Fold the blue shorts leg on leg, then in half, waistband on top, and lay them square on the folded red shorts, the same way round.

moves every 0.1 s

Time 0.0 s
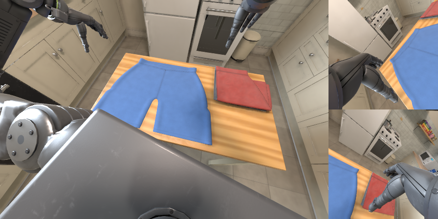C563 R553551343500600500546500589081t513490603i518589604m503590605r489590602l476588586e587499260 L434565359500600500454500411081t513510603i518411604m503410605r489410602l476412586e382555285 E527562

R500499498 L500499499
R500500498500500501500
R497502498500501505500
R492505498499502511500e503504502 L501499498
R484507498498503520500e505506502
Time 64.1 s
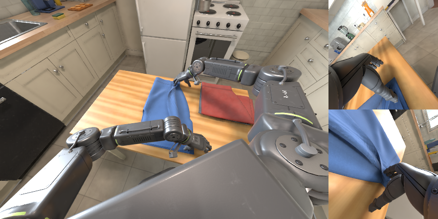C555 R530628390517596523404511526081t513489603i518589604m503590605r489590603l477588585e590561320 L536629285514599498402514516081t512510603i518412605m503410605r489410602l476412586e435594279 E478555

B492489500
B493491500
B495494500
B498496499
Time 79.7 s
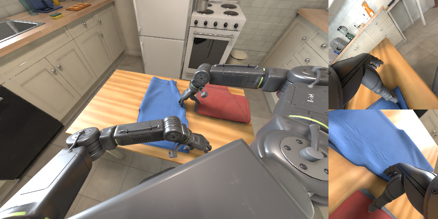C555 R537624347540592495409540513081t513489603i518589604m503589605r489590603l477588585e602556311 L536629285514599498402514516081t513511603i518412605m503410605r489410602l476412586e435594280 E478555

R509494498
R507492498
R506491498
R506491498
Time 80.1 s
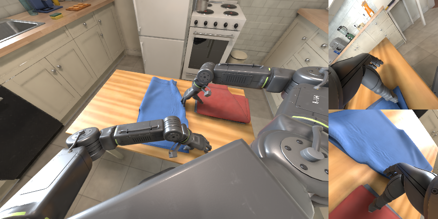C555 R540622347540591495409540513081t513489603i518589604m503589605r489590603l477588585e604555309 L536629285514599498402514516081t513511603i518412605m503410605r489410602l476412586e435594280 E478555

R505491498
R504491498
R503492499
R502494499
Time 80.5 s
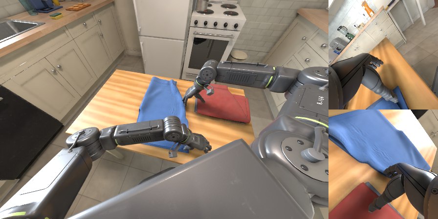C555 R541620346540592495409540513081t513489603i518589604m503589605r489590603l477588585e605554307 L536629285514599498402514516081t513511603i518412605m503410605r489410602l476412586e435594280 E478555

hold
hold
hold
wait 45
R499496499e499493502 L499496499e500496500
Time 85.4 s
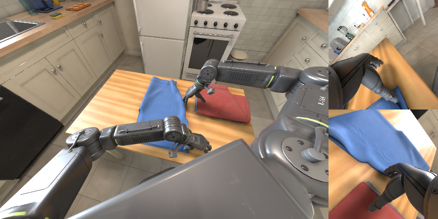C555 R542619346540591495410540513081t513489603i518589604m503589605r489590603l477588585e605554307 L536629285514599498402514516081t513511603i518412605m503410605r489410602l476412586e435594280 E478555

R499489499e499486502 L499489499e500489500
R499479499e499479501 L499479499e500480500
R500470498e500474500 L500471499e501473501
R500465498e500471500 L500466499e501470502
